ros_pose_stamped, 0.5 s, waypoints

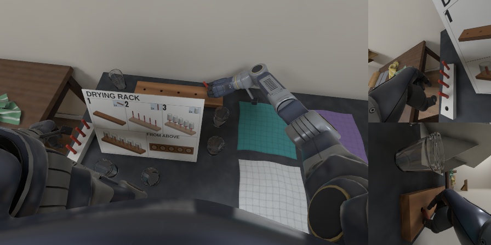R 601 -84 48, 51 36 -79, -58 82 0, 13, tips 15 27 125, 15 66 125, 6 44 74, -10 40 66, -22 39 59. L 251 478 151, -11 11 -99, -86 -51 4, 14, tips 15 -27 124, 15 -68 126, 6 -44 74, -10 -40 66, -21 -39 60. Base. Head 6 64. Camera 95 6 725, 43 4 -90, 10 -99 0
right_pose: {position: {x: 0.6006, y: -0.0845, z: 0.0477}, orientation: {x: -0.286, y: 0.900, z: 0.098, w: 0.312}}
right_gripper: {position: 0.0126}
right_thumb: {thumb_x: 0.0149, thumb_y: 0.0273, thumb_z: 0.1245}
right_index: {index_x: 0.0152, index_y: 0.0661, index_z: 0.1255}
right_middle: {middle_x: 0.0062, middle_y: 0.0437, middle_z: 0.0745}
right_ring: {ring_x: -0.0097, ring_y: 0.0405, ring_z: 0.0658}
right_little: {little_x: -0.0217, little_y: 0.0393, little_z: 0.0593}
left_pose: {position: {x: 0.2506, y: 0.4777, z: 0.1509}, orientation: {x: -0.865, y: 0.496, z: 0.076, w: 0.018}}
left_gripper: {position: 0.0139}
left_thumb: {thumb_x: 0.0146, thumb_y: -0.0270, thumb_z: 0.1241}
left_index: {index_x: 0.0150, index_y: -0.0681, index_z: 0.1257}
left_middle: {middle_x: 0.0062, middle_y: -0.0436, middle_z: 0.0744}
left_ring: {ring_x: -0.0099, ring_y: -0.0403, ring_z: 0.0662}
left_little: {little_x: -0.0214, little_y: -0.0393, little_z: 0.0596}
base: {forward: 0.0000, left: 0.0000, turn_left: 0.000}
head: {pan: 0.101, tilt: 1.120}

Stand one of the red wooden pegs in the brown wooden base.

right_pose: {position: {x: 0.6008, y: -0.0845, z: 0.0429}, orientation: {x: -0.286, y: 0.900, z: 0.098, w: 0.313}}
right_gripper: {position: 0.0047}
right_thumb: {thumb_x: 0.0147, thumb_y: 0.0332, thumb_z: 0.1245}
right_index: {index_x: 0.0153, index_y: 0.0609, index_z: 0.1254}
right_middle: {middle_x: 0.0061, middle_y: 0.0436, middle_z: 0.0744}
right_ring: {ring_x: -0.0097, ring_y: 0.0405, ring_z: 0.0659}
right_little: {little_x: -0.0216, little_y: 0.0393, little_z: 0.0594}
left_pose: {position: {x: 0.2507, y: 0.4777, z: 0.1509}, orientation: {x: -0.865, y: 0.496, z: 0.076, w: 0.019}}
left_gripper: {position: 0.0138}
left_thumb: {thumb_x: 0.0146, thumb_y: -0.0263, thumb_z: 0.1241}
left_index: {index_x: 0.0153, index_y: -0.0686, index_z: 0.1258}
left_middle: {middle_x: 0.0061, middle_y: -0.0437, middle_z: 0.0737}
left_ring: {ring_x: -0.0100, ring_y: -0.0403, ring_z: 0.0662}
left_little: {little_x: -0.0211, little_y: -0.0393, little_z: 0.0597}
base: {forward: -0.0002, left: 0.0002, turn_left: 0.000}
head: {pan: 0.101, tilt: 1.119}
